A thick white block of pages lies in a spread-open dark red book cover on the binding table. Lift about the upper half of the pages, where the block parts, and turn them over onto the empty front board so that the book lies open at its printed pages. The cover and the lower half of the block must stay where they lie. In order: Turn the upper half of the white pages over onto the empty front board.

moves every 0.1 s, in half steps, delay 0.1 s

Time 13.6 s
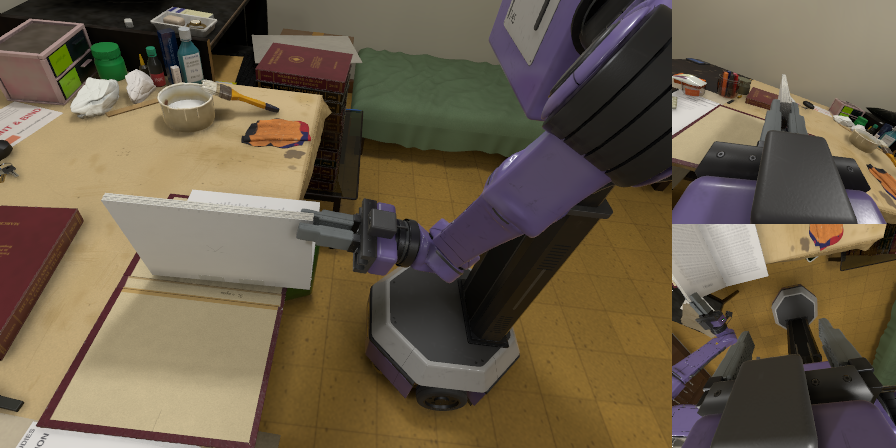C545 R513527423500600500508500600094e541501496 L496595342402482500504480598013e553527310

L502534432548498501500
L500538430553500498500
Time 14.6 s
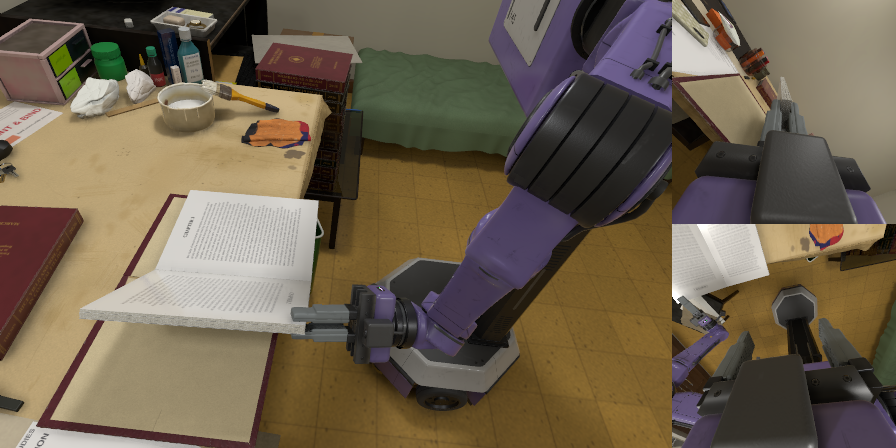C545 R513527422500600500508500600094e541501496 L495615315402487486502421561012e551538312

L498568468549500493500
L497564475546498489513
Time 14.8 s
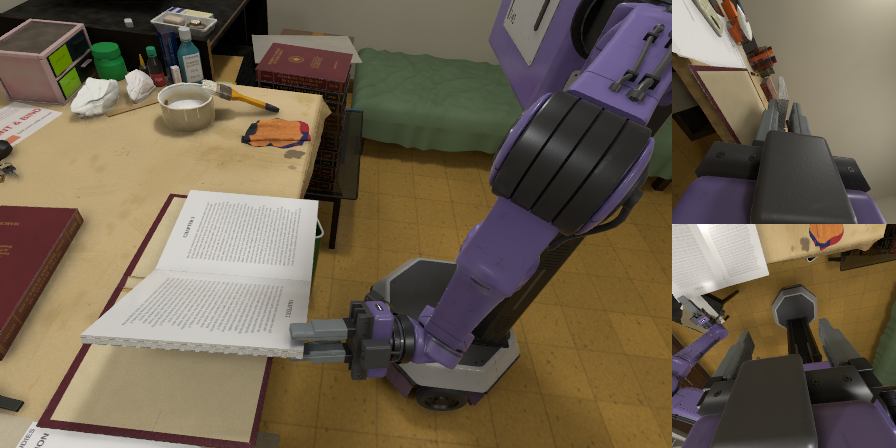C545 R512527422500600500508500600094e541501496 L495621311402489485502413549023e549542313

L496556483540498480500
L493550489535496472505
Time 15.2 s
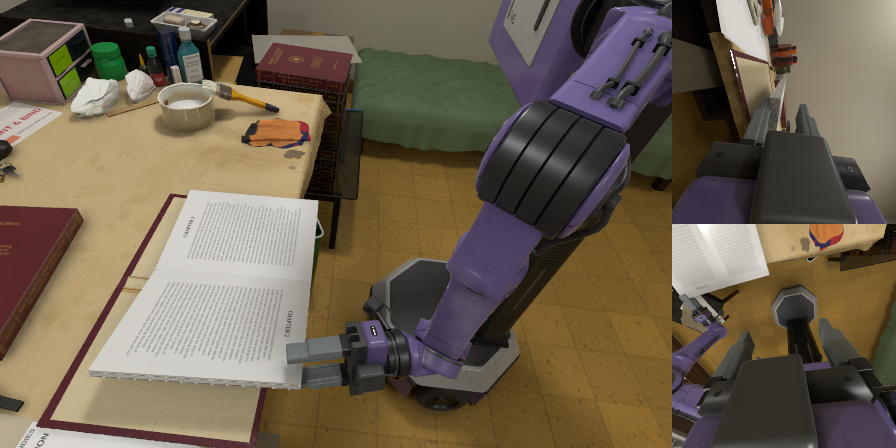C545 R512527422500600500508500600094e541501496 L495631308402504483491404528039e548545315

L493536495519496454500
L492532497516496451500
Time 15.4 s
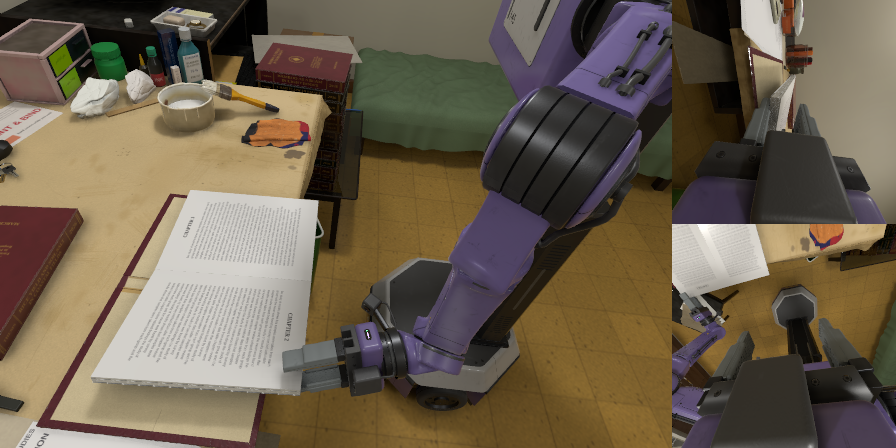C545 R513527422500600500508500600094e541501496 L494634307403517483479404520039e548542314

L494522499509496453500
L494512499507496457500
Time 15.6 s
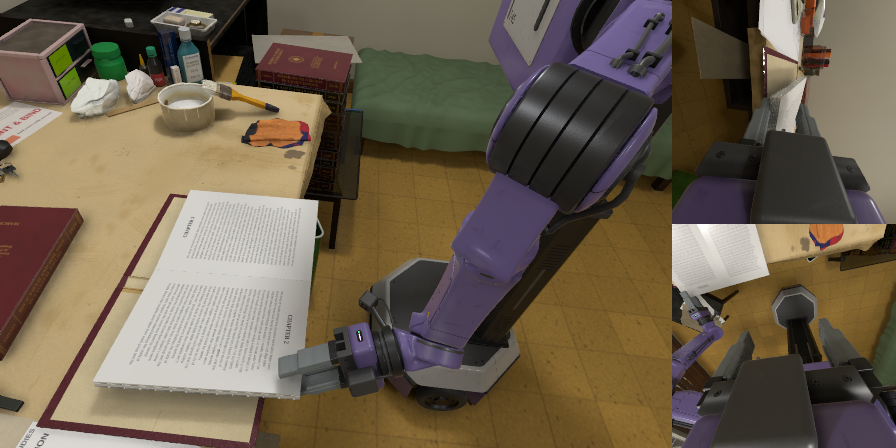C545 R512527422500600500508500600094e541501496 L494637306407531483466407516039e547537314

L496504502503496470500
hold
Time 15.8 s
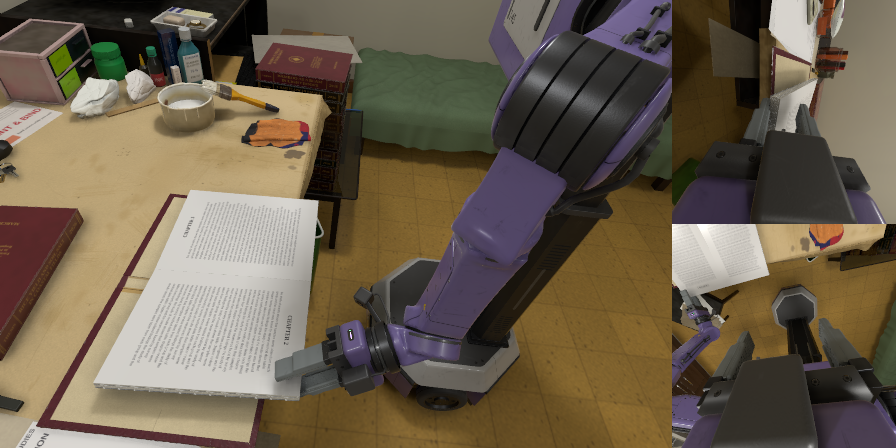C545 R512527422500600500508500600094e541501496 L493638306411543482455412513039e547532315

L498498502499500494500
hold
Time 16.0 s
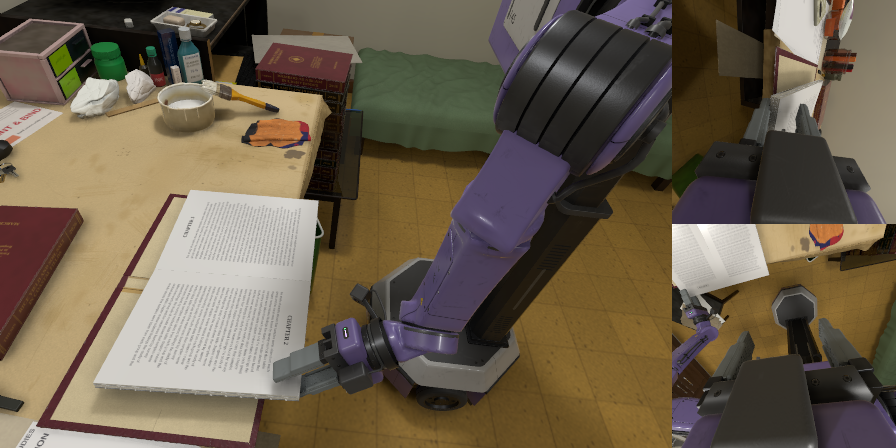C545 R512527422500600500508500600094e541501496 L493638306413546481451414513039e546529316

hold
hold
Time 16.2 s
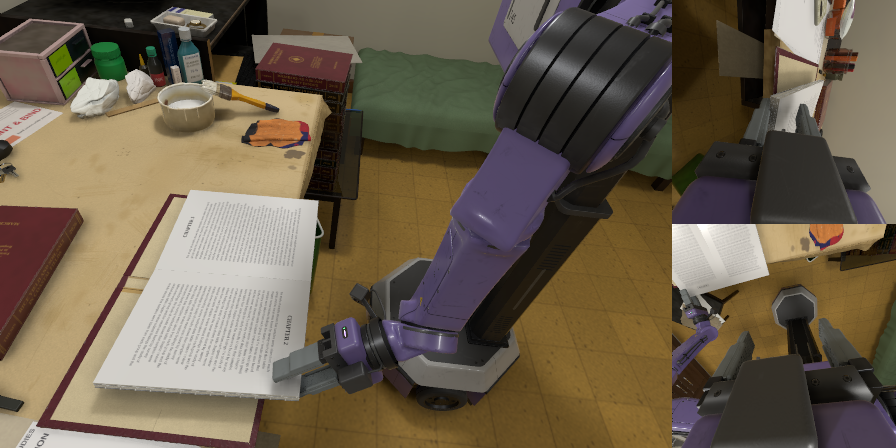C545 R513527422500600500508500600094e541501496 L493638306414547482450414513039e546529316

L504500502503498490500
L512504503506496479500
L518504504506496468500
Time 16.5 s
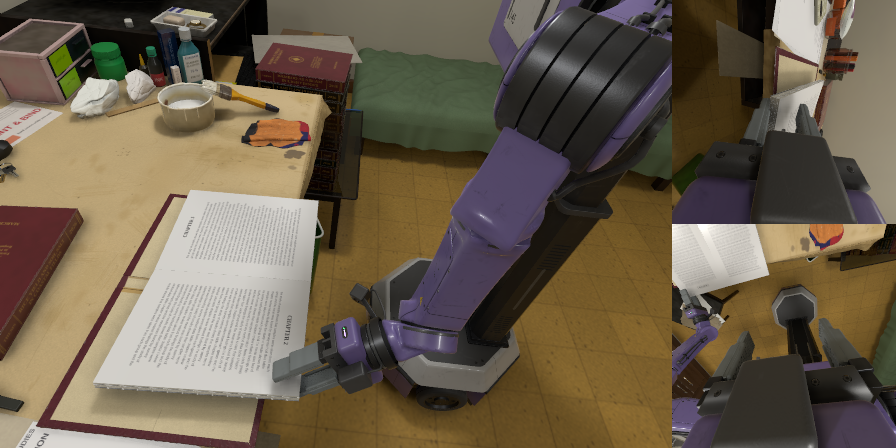C545 R513527422500600500508500600094e541501496 L493638306414548482450415513039e546528316

L523502507504498468500
L527500509501498472500
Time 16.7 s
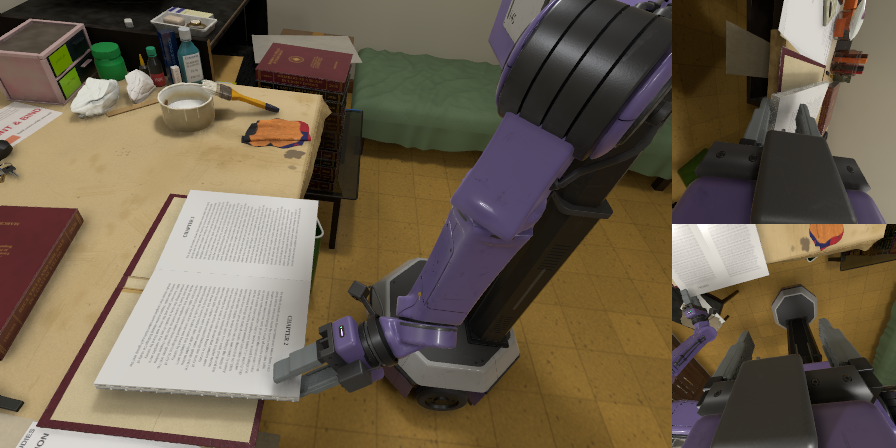C545 R512527422500600500508500600094e541501496 L494639306419555482443419510039e546525317

L531500510500500478500
L534492506500500486500
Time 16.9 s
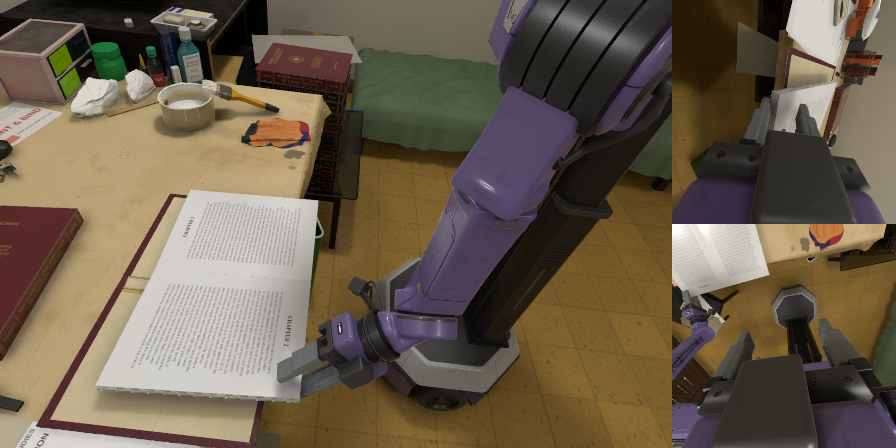C545 R512527422500600500508500600094e541501496 L496639307424562482436424510039e545521318

L538484502
L538460498
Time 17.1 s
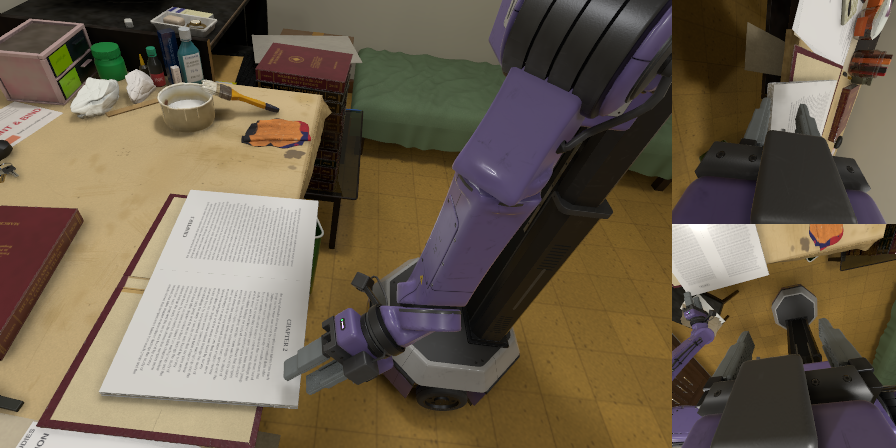C545 R513527423500600500508500600094e541501496 L499639308427566482432428510038e545519319

L538438498500500500512
L532414498
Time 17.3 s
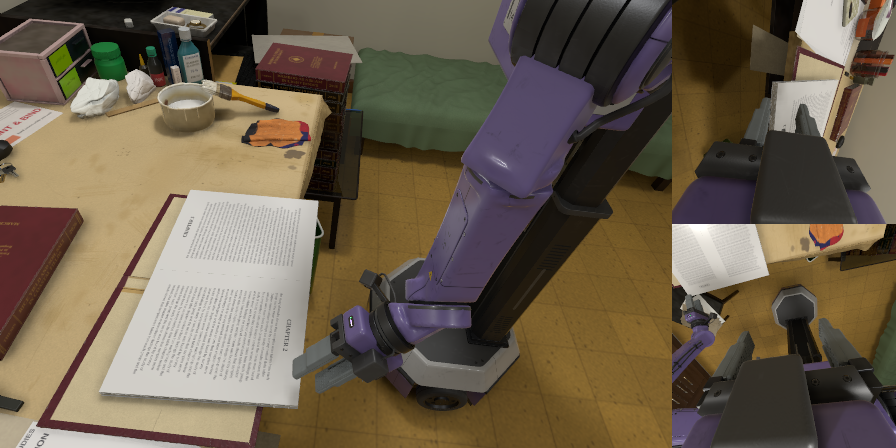C545 R512527422500600500508500600094e541501496 L502637308428567482431428510038e546516319

L526402499500500500524
L518404500
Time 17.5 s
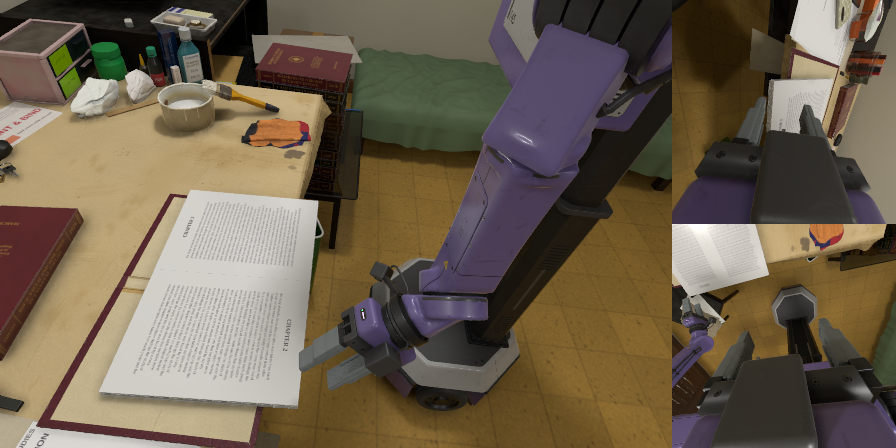C545 R512527422500600500508500600094e541501496 L505630308428567482431428510050e548510320

L512416499498500500518
L506438499
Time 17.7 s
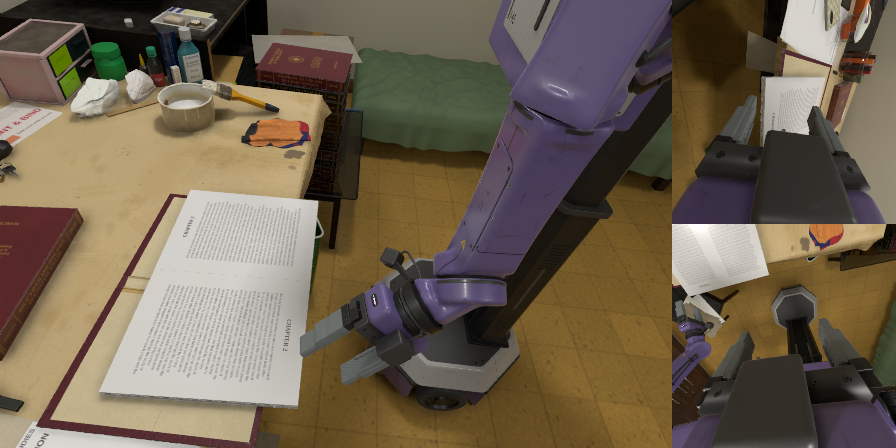C545 R513527422500600500508500600094e541501496 L507622308428567482431428510075e550501322

L502460498
L500480500
